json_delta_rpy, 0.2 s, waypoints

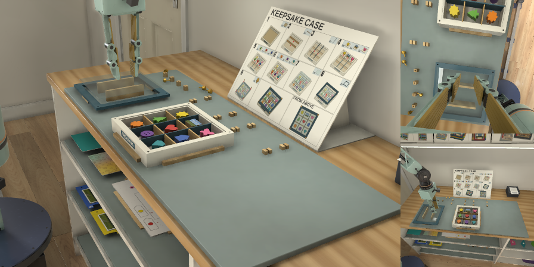R 109 -585 118, 0 -1 -100, -77 64 -1, 40. Base. Camera -1066 -1283 546, 84 33 -43, 37 -93 0

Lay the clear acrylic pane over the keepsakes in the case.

{"arm": {"position": {"x": -0.1, "y": -0.3, "z": -0.3}, "rotation": {"roll": 0.1, "pitch": -0.1, "yaw": 0.0}}, "base": {"forward": 25.6, "left": 32.1, "turn_left": 0.0}}
